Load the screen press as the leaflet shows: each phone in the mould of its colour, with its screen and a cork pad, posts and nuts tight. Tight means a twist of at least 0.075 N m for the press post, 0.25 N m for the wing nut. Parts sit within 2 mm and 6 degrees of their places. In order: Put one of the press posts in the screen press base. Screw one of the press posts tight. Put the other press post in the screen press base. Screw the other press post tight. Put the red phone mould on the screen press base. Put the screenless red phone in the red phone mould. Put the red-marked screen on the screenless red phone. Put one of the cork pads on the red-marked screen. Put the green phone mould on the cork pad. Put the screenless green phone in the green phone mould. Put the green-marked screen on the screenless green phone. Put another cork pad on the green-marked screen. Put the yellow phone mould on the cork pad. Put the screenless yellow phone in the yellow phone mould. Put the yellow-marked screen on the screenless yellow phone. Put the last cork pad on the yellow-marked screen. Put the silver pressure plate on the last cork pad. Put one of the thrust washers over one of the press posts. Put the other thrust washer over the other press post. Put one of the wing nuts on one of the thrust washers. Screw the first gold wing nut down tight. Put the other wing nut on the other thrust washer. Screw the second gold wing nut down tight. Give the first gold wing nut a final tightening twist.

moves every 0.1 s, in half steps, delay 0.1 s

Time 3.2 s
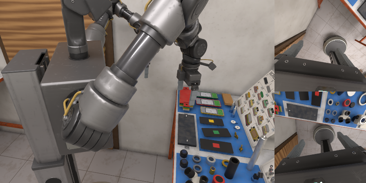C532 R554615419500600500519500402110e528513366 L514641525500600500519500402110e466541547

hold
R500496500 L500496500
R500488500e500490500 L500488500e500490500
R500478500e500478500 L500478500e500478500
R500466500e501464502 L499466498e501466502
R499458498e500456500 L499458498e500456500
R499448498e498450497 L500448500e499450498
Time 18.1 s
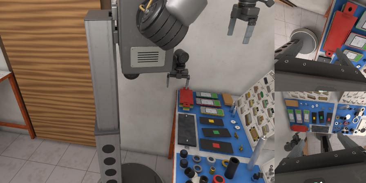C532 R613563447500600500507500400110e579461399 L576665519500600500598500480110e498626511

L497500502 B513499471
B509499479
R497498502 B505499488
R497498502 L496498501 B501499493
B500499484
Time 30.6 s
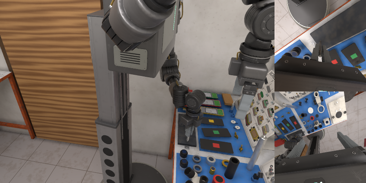C532 R570578352500600500466500406110e538479308 L570680429500600500583500556011e550626500

Le494502495
L501512502
hold
hold
hold
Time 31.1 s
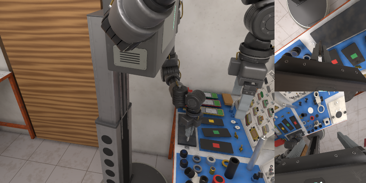C532 R570578352500600500466500406110e538479308 L570680429500600500583500556011e550626499

L500506503
L500502503
hold
L501502502
hold
hold
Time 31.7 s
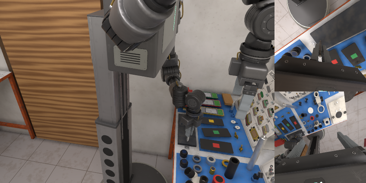C532 R570578352500600500466500406110e538479308 L570680429500600500583500555011e550626499

L502502503
L501502504
hold
L498502504
L497502502
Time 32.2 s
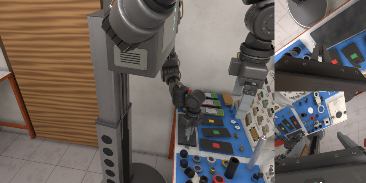C532 R570578352500600500466500406110e538479308 L570681429500600500583500556011e550626500

hold
L499500498
hold
L500500497
hold
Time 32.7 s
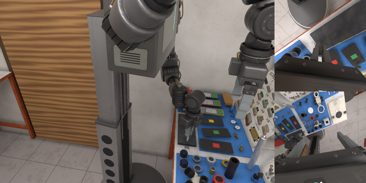C532 R570578352500600500466500406110e538479308 L569681429500600500583500556011e550626499

L502500499
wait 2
L501500502
L501502502
L500504500
L500504500
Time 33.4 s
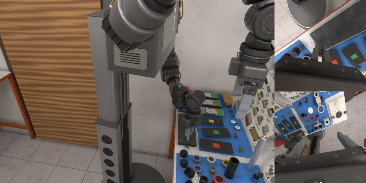C532 R570578352500600500466500406110e538479308 L570681429500600500583500556011e550626499

L500504500
hold
hold
L502502499500544500500
L502502499500590500500
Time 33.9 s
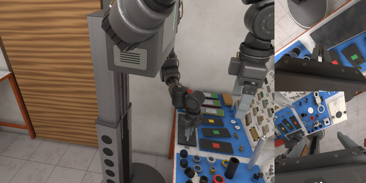C532 R570578352500600500466500406110e538479308 L569682429500600500584500554011e549627500

L502502499500616500500
L502502499500618500500
L502502499500618500500
L500502500500618500500
L500502500500620500500
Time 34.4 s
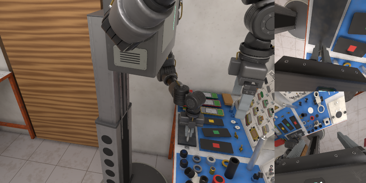C532 R570578352500600500466500406110e538479308 L570682429500600500592500461011e543627501

L500502500500620500500
L500502500500618500500
L500502500500618500500
L500502500500618500500
L500502500500618500500
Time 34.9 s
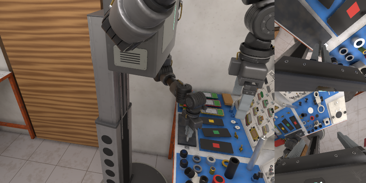C532 R570578352500600500466500406110e538479308 L570682429500600500515500401011e539627501

L500502500500618500500
L500502500500618500500
L500502500500618500500
L500502500502618499500
L500502500502618499500
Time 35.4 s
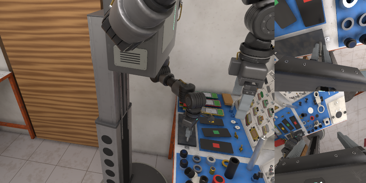C532 R570578352500600500466500406110e538479308 L570682429500600500423500436011e535627498

L501502502500618500500
L501502502500618500500
L501502502500618500500
L501502502500618500500e492500473
L501502502502616499500
